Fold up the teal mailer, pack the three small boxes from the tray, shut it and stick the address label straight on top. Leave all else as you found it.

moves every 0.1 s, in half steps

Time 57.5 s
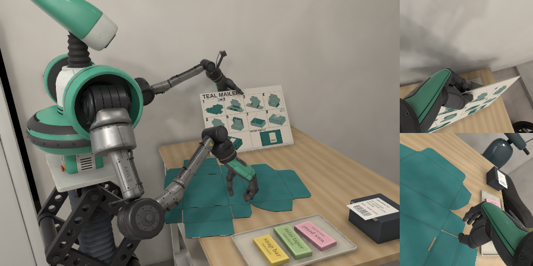C520 R527637479483599501598517497030t515524624i521569626m504569625r487569622l472571609e461613415 L546592639580556479512450414000t518462624i525449626m504450623r488451621l473451609e436574589

Rt501514497i500492498m500496499 Li496515493
Rt500501500i500500499m499500500 L500502500t500476489m500505497
Ri500501500 Lt500489496i499507497m500502499r500502499
Lt499500500i498499500m500499500r500499500
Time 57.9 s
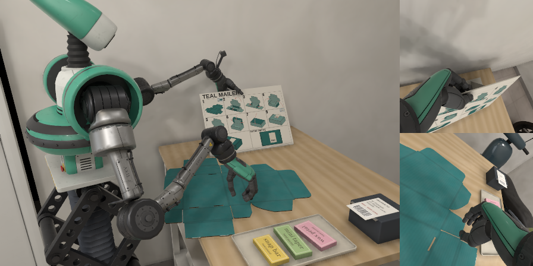C520 R526637479483599501599517497023t515529624i521566625m504567625r488568622l472570609e461613415 L546592638580556479512450414000t518462624i524449626m504449623r488450621l473451609e436574589

Lt499500500i498498500l500499500
Rm501500500 Lt500501500i500498500m500498500r500498500l500498500
Lt500501499i500497500m500497500r500497500l500497500
Lt500503499i500496500m500496500r500496500l500495500
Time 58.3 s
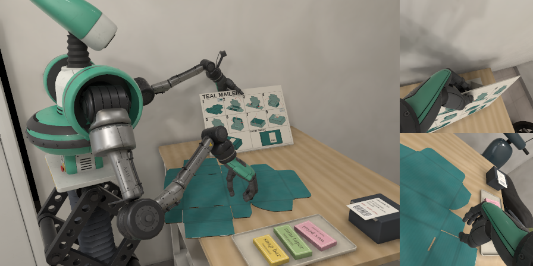C520 R526637479483599501599517497026t515526624i521567625m504568625r488568622l472570609e461613415 L546592638580556479512450414003t518464625i523446626m504447623r488448621l473449609e436574588

Lt499509499i499488500m500489501r501493499l498487500
Lt498514500i499486500m500487502r500488500l500484500
Li499486500m500486502r500484501l500485500
Lm500491501r499487501l500490500
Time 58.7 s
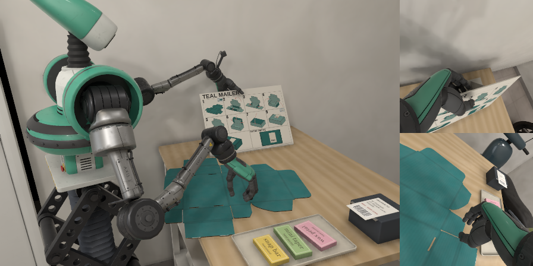C520 R526637479483599501599517497026t515526624i521567625m504568625r488568622l472570609e461613415 L546592639580556479512450414025t516475624i522434626m504435624r488438621l473435609e436574588

Lr499492500l500492500
Lm500498500
hold
hold
hold
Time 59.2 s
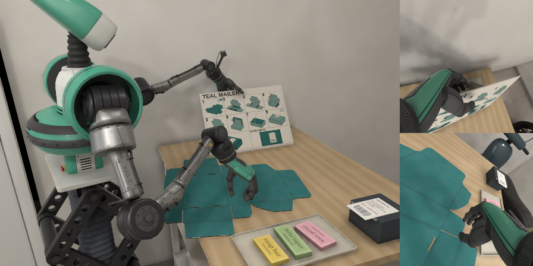C520 R526637479483599501599517497026t515526624i521567625m504568625r488568622l472570609e461613415 L546592638580556479512450414036t516479624i521428626m504428625r487427621l473425609e436574588

L505482509502494501500
L509466518502488501500
L513456524502484501500
L510456520502486501500
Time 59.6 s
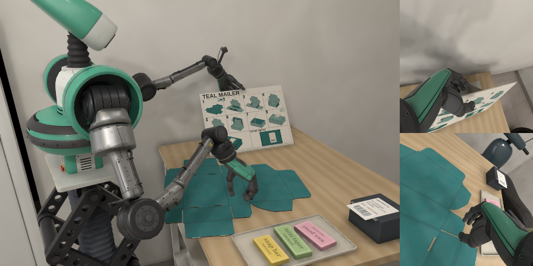C520 R526637479483599501599517497026t515526624i521567625m504568625r488568622l472570609e461613415 L547587642581556485518451415036t516479624i521428626m504428625r487427621l473425609e440568587

L496440503
L481428480500496500500
L468438456e473532520
L462458436502506501500
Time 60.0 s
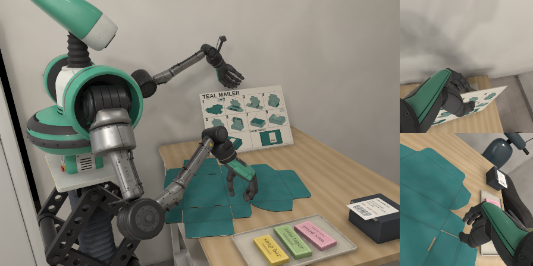C520 R527637479483599501598517497026t515526624i521567625m504568625r488568622l472570609e461613415 L545574639582556489521451415036t516479624i521428626m504428625r487427621l473425609e438567589

L463480423512526508500
L465490419519546511500t499502500i500497500m500497500r500497500l500497500
L468498419525556514500t499508500i500491500m500491500r500492500l500492500
L468500419526560515500t500513500i500487500m500486500r500487500l500487500
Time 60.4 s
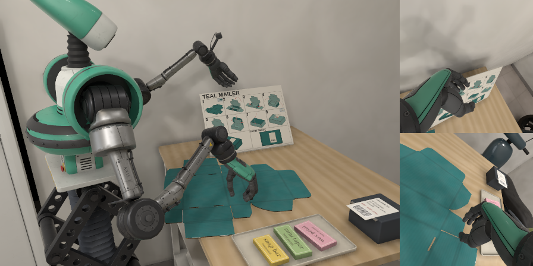C520 R527637479483599501598517497026t515526624i521567625m504568625r488568622l472570609e461613415 L537572622573564476502463407042t515482624i521425626m504425625r487424621l473422609e431576593

L471506416526560515500t500514500i500486500m500486500r500486500l500487499
L471512416525560516500
L476518414525560516500e479510512
L480526416525560516500
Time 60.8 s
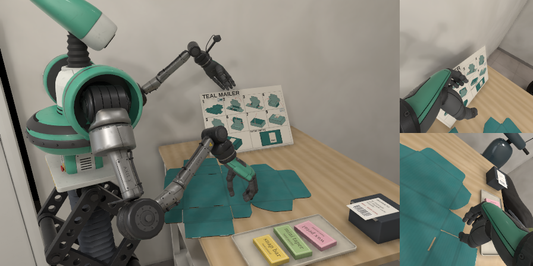C520 R526637479483599501598517497026t515526624i521567625m504568625r488568622l472570609e461613415 L531575604552577463466479408069t515495624i521411626m504411625r487410621l473409608e426580595

L484534417525560514500
L487540419525560514500
L489550424526558515500
L491558434525558516500
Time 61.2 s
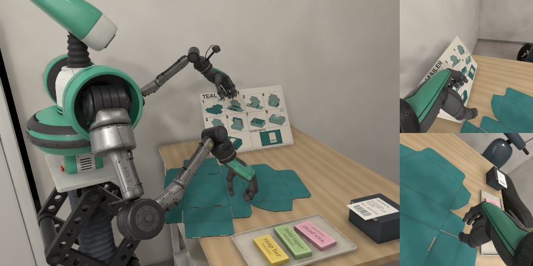C520 R526637479483599501599517497026t515526624i521567625m504568625r488568622l472570609e461614415 L527584588527589463433490427070t515496624i521411626m504411625r487410621l473409608e424582595

L493570448525558516500
L497580463525558514500
L500586482525558514500
L502588496525556514500
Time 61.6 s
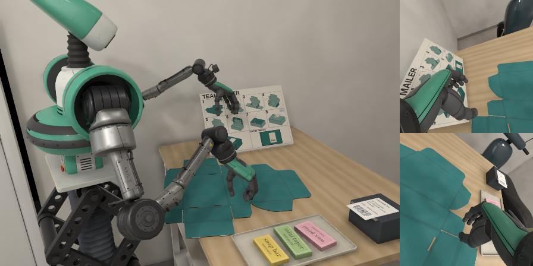C520 R526637479483599501599517497026t515526624i521567625m504568625r488568622l472570609e461614415 L526600580502597474409491459070t515496624i521411626m504411625r487410621l473409608e425584594

L501590503525556514500
L502590505525556512500
L501590507524550511500
L500590509520542509500
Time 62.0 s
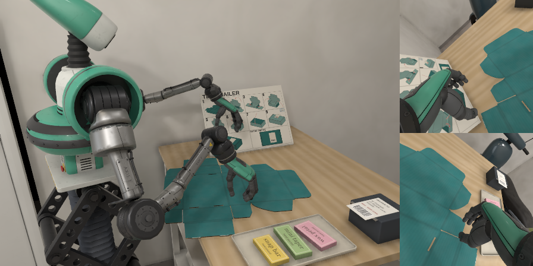C520 R527637479483599501599517497026t515526624i521567625m504568625r488568622l472570609e461614415 L526619582486599494401485494070t515496624i521411626m504411625r487410621l473409608e427585591

L498592510513524506500e501512489
L498584510
L499554506
hold
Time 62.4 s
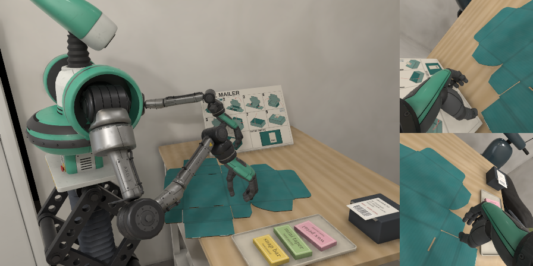C520 R527637479483599501599517497026t515526624i521567625m504568625r488568622l472570609e461613415 L525635584482598501402482504070t515496624i521411626m504411625r487410621l473409608e427588589

hold
hold
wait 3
L497498501
hold
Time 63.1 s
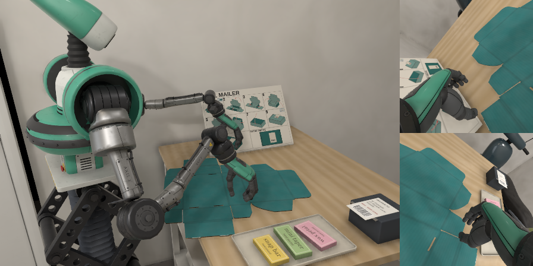C520 R526637479483599501599517497026t515526624i521567625m504568625r488568622l472570609e461613415 L525636584482598501402482503070t515496624i521411626m504411625r487410621l473409608e427588589

hold
hold
Le502508492
L501498498e504524478
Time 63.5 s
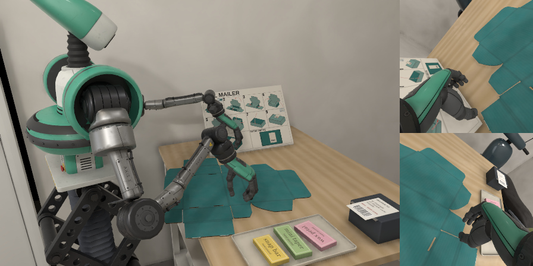C520 R527637479483599501599517497026t515526624i521567625m504568625r488568622l472570609e461613415 L525635584482598501402482503070t515496624i521411626m504411625r487410621l473409608e426588589

L501500498e505534465
L499502497500502500500e506538459
R500498500 Le508534455
Le510532451
